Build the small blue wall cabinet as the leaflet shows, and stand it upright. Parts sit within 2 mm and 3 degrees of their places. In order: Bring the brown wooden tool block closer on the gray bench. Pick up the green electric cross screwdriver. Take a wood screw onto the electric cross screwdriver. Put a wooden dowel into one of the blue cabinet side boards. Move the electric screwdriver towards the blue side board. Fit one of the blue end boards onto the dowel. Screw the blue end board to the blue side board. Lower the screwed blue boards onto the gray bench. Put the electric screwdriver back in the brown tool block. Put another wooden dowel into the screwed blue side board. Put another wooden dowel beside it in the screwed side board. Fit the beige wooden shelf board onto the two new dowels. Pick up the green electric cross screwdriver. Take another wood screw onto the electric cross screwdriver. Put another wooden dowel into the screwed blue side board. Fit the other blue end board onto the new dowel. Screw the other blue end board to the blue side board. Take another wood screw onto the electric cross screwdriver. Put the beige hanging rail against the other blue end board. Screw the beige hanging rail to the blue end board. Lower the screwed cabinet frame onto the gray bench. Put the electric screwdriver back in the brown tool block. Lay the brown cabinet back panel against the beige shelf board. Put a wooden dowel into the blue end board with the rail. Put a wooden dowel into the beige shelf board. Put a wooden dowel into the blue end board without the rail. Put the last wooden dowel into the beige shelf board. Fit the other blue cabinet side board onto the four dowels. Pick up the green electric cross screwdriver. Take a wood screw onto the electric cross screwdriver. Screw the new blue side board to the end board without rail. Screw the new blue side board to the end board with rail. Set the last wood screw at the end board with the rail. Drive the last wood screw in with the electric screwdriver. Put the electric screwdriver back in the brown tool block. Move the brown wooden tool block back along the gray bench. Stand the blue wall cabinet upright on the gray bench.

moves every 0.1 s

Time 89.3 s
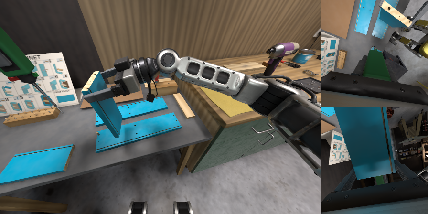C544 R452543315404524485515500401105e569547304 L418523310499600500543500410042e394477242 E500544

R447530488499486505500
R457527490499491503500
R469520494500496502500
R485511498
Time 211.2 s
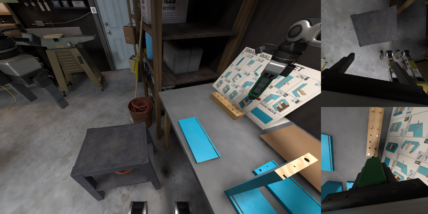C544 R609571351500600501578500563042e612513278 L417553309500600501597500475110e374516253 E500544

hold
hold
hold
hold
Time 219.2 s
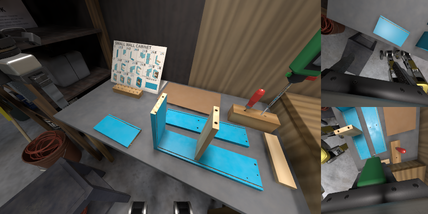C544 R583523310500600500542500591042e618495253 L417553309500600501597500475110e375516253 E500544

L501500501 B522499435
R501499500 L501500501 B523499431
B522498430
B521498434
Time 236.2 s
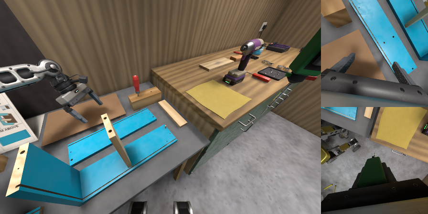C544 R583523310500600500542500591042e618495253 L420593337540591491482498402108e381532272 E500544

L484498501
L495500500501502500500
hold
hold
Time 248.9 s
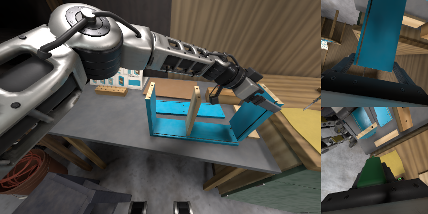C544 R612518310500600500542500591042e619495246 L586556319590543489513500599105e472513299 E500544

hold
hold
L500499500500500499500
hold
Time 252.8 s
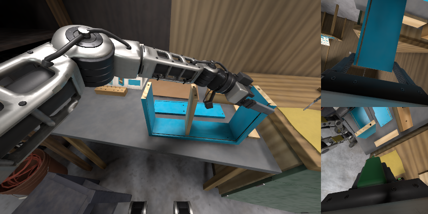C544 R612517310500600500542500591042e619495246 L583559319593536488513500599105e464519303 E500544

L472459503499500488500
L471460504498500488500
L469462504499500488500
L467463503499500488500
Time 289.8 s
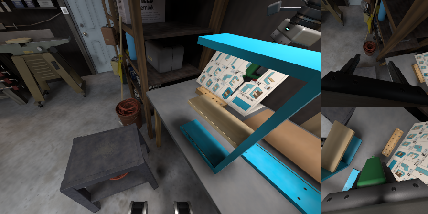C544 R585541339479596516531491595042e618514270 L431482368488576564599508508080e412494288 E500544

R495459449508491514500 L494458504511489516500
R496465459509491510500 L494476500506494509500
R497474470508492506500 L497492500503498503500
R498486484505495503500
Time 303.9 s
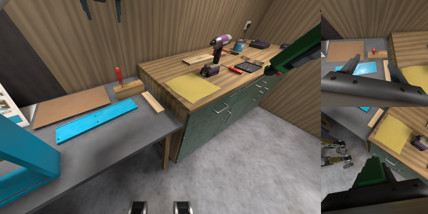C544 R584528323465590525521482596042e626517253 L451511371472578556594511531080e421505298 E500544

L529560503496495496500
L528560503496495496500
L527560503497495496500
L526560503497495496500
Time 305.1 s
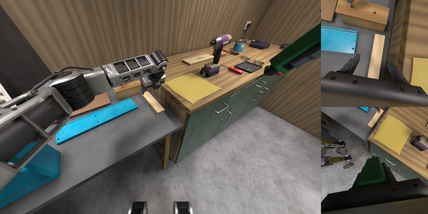C544 R584528323465590525521482596042e626517253 L484589374476589538586502551080e444542306 E500544

L512535502499497497500
L506518501
L502506500
hold
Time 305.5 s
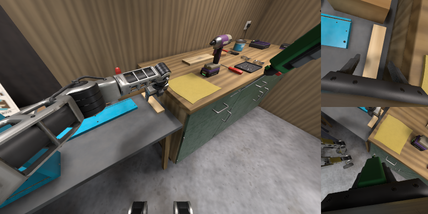C544 R584527323465590525521482596042e626517253 L489602375478590536584500554080e449546305 E500544

hold
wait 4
L499504500
L499510501500499500500
L498516502
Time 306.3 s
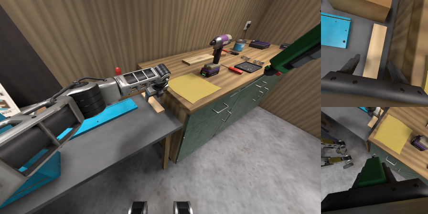C544 R584527323465590525521482596042e626517253 L489604375477590536584500554080e450547305 E500544

L498519503
L496519505
L497517505
L498512504
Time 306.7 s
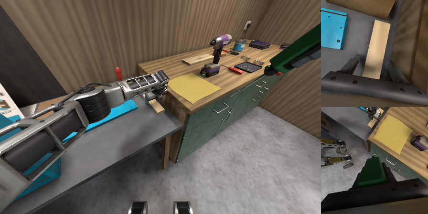C544 R584527323465590525521482596042e626517253 L487611377477591536584500554080e453551304 E500544

L498508503
L499504502
hold
hold
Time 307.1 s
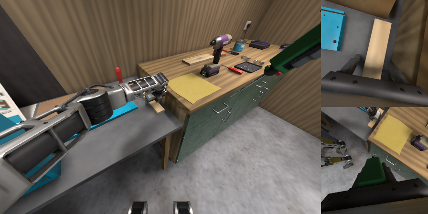C544 R584528323465590525521482596042e626517253 L487614378477590536584500554080e454551303 E500544

L500500500500499500460
L500500500499499500460
L500499500500500500460
L500499499500500500490
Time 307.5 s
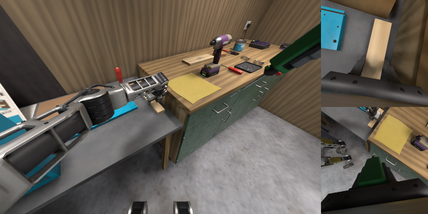C544 R584528323465590525521482596042e626517253 L487614378477591536584500555049e454551303 E500544

L499500500500500500490
L500500500500500500490
hold
hold
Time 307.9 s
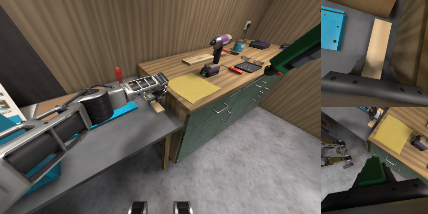C544 R584528323465590525521482596042e626517253 L487614378477591536584500555049e454551303 E500544

hold
hold
hold
hold
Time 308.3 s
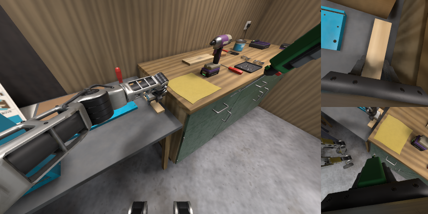C544 R584528323465590525521482596042e626517253 L487614378477591536584500555049e454551303 E500544

hold
L499499500
hold
hold
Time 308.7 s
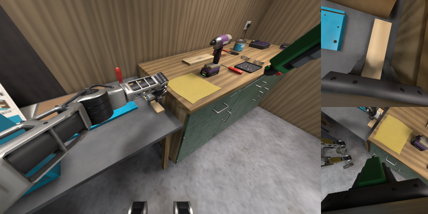C544 R584528323465590525521482596042e626517253 L487614378477591536584500555049e454551303 E500544

hold
L500492500
L500483499
L497475496
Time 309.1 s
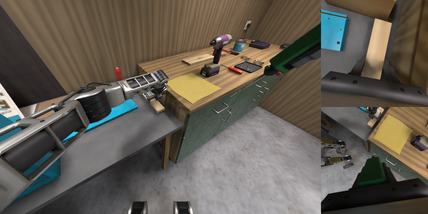C544 R584528323465590525521482596042e626517253 L487610377477591536584500555049e453550304 E500544

L494472491500501500500
L488475483499505503500
L483480476499511506500
L483485477499520511500
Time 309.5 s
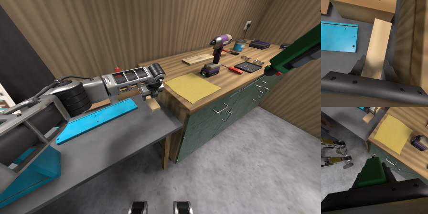C544 R584528323465590525521482596042e626517253 L481600370476589538590505544049e439546305 E500544

L487487482498527515500
L490488486497530518500
L492488488497530519500
L493488489497530519500
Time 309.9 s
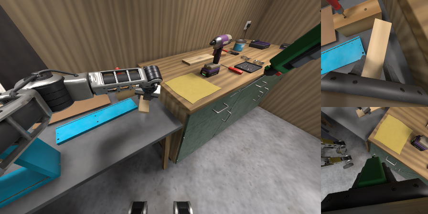C544 R584528323465590525521482596042e626517253 L477594364472584547595531502049e430541305 E500544

L495488490497529519500
L496488491497528520500
L497488492497528521500
L498488493496527522500
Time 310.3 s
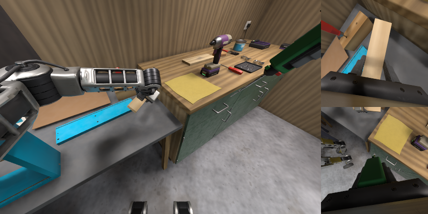C544 R584528323465590525521482596042e626517253 L476589360469577555574556463049e426535304 E500544

L499488493496526523500
L501488493496526523500
L501489494496526524500
L502490494495525525500
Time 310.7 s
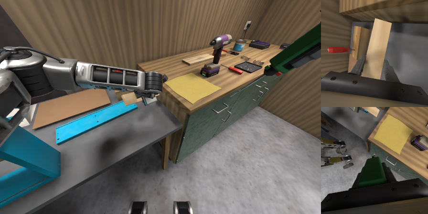C544 R584528323465590525521482596042e626517253 L476585358466570563531572437049e427528304 E500544

L503491494495524525500
L504491494495523525500
L505492494495522526500
L506493494495521527500
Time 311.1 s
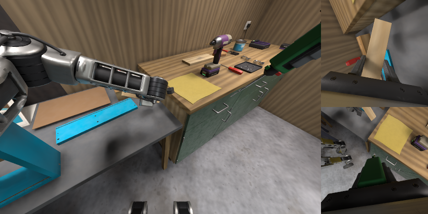C544 R584528323465590525521482596042e626517253 L478581355464561570480568430049e431521305 E500544

L507494494494521528500
L507496494494520528500
L507497493494519528500
L508498493494519529500
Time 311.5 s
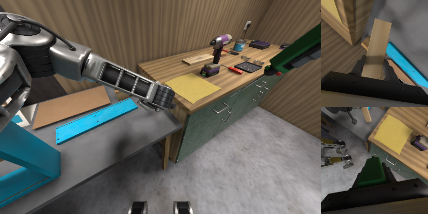C544 R584528323465590525521482596042e626517253 L480580353462554575440548436049e438516305 E500544

L510499492494518530500
L512503489494516529500
L514505487494514526500
L515508486496510518500
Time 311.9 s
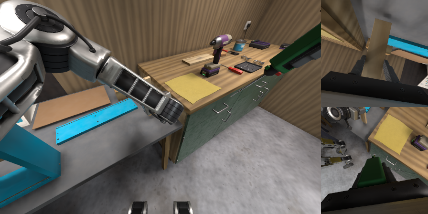C544 R584528323465590525521482596042e626517253 L486581348460543581412507453049e449513304 E500544

L514510486498505510500
L508507490499502504500
L503502496
L500500500500500500500
L500500500
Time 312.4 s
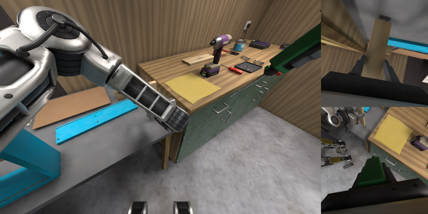C544 R584527323465590525521482596042e626517253 L489583345460542582410501456049e455514304 E500544

hold
hold
hold
L500504501
L500508501499500500500
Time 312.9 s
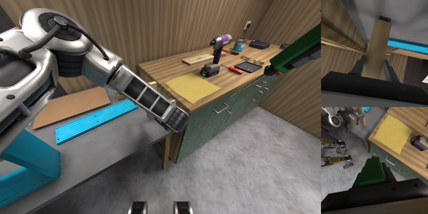C544 R584528323465590525521482596042e626517253 L489585345460542581410501456049e455515304 E500544

L500509500
L500507500500500500540
L500504500500500500540
L500501500500500500540
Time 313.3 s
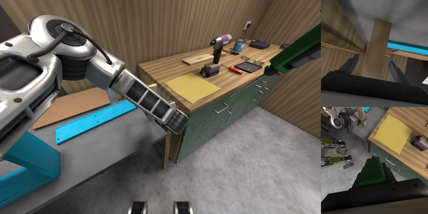C544 R584528323465590525521482596042e626517253 L490587345460543581410501456085e456517304 E500544

L500500500500500500524
hold
hold
L499499500
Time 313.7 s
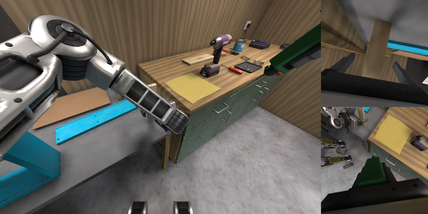C544 R584528323465590525521482596042e626517253 L490587345460543581410501456109e456517304 E500544

L496493501498496495500
L492485503497491489500
L490480504496485482500
L490480503494479477500
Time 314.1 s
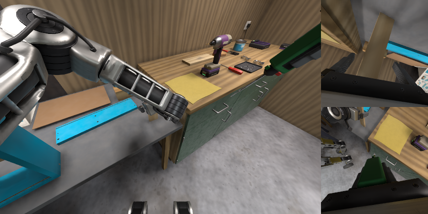C544 R584528323465590525521482596042e626517253 L487582346458552574418512445109e449514304 E500544

L493483503494476475500
L496487503495475475500
L499492502495474475500
L502494501494474476500
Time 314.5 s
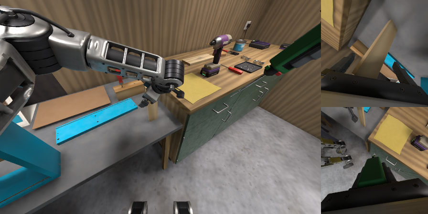C544 R584528323465590525521482596042e626517253 L485576347458574553452531418109e440514305 E500544

L504497500493474476500
L506499499493474476500
L507500498492475476500
L508500497490475477500
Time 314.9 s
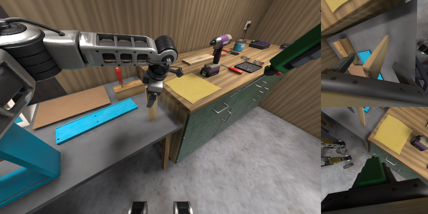C544 R584528323465590525521482596042e626517253 L488575347474593526504528404109e435518305 E500544

L507499497488475477500
L507499496487476479500
L505498496488481483500
L504498497490487488500
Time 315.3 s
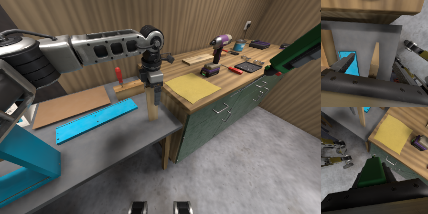C544 R584528323465590525521482596042e626517253 L490575345497600504540505408109e431523305 E500544

L502498498495493494500
L500500499498497498500
L500500500
hold
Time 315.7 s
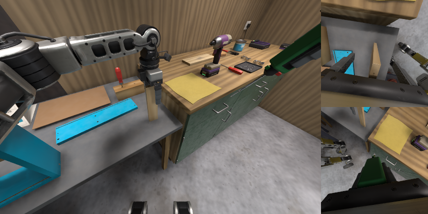C544 R584528323465590525521482596042e626517253 L491574345501600500544500410109e430524305 E500544

hold
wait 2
L498501499500501500500
L497502499500501501460
L497502500500501501460
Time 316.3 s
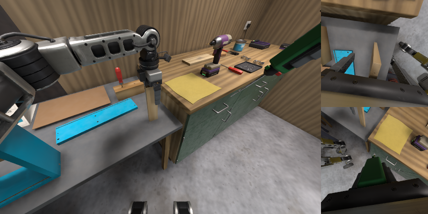C544 R584527323465590525521482596042e626517253 L490575345500600500543500410109e430524305 E500544

L499500500500500500460
L500500500500500500470
hold
hold
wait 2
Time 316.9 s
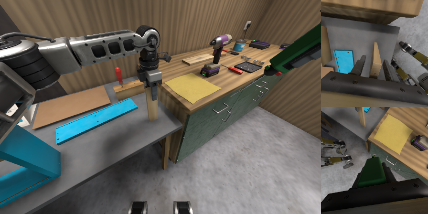C544 R584528323465590525521482596042e626517253 L490575345500600500543500410049e430524305 E500544

L500500500500500500460
L500500500500500500460
L500500500500500500480
hold
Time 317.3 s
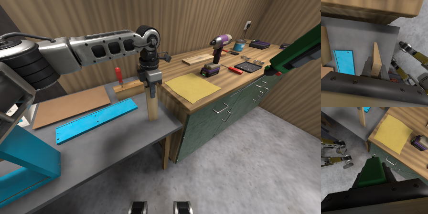C544 R584528323465590525521482596042e626517253 L490575345500600500543500410016e430524305 E500544

hold
hold
L500492500
L500482499500500499500
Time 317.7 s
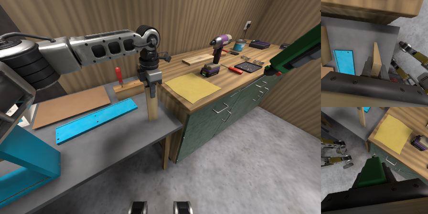C544 R584528323465590525521482596042e626517253 L490574345500600500543500410016e430524305 E500544

L503467497500499497500
L507454495501497494500
L511443493502496490500
L512438491502495488500
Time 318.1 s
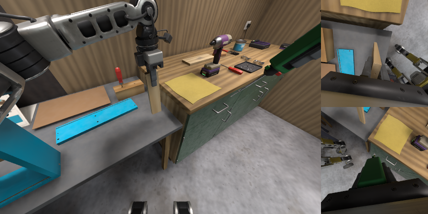C544 R584528323465590525521482596042e626517253 L492559343506600501545498411016e429516303 E500544

L511435490503494487500
L510434490504494487500
L508434488505495487500
L506435486505495487500
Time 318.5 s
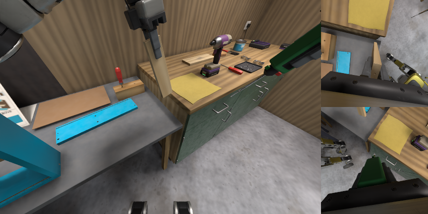C544 R584528323465590525521482596042e626517253 L497528339527596509553493415016e426506300 E500544

L505436483506496487500
L504437480506496487500
L502438475506496488500
L501440471507497489500
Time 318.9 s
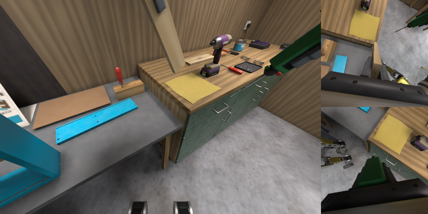C544 R584528323465590525521482596042e626517253 L499501330543588519556490418016e423496294 E500544

L500443466507498490500
L500448464507498490500
L499459468506499492500e492481483
L499472475504500495500
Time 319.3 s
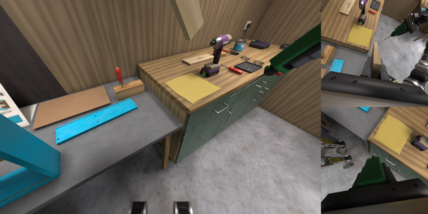C544 R584528323465590525521482596042e626517253 L499480317553580529558491419016e420487287 E500544

L499486486502500498500
L500495496
hold
L500500500
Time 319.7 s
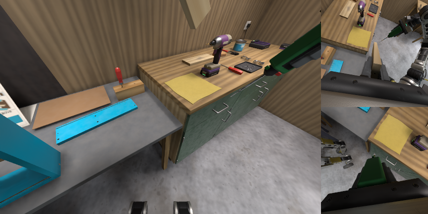C544 R584528323465590525521482596042e626517253 L499475312555578531557491419016e420485285 E500544

B500500501
B500500507
B500500518
B500500531
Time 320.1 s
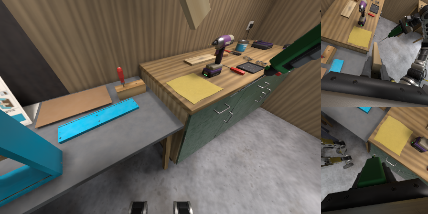C544 R584528323465590525521482596042e626517253 L499475312555578531557491419016e420485285 E500544

L498500500 B500500543
R499499500 B500500554
R499499501 B500500563
L499499500 B500500570
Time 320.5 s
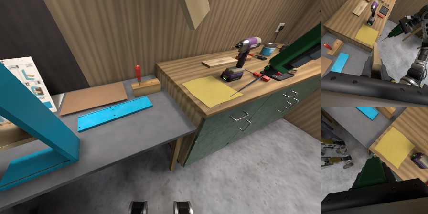C544 R584528324465590525521482596042e626517253 L498475312555578531557491419016e419485285 E500544

R499499500 B500500575
B500500577
B500500576
B500500573
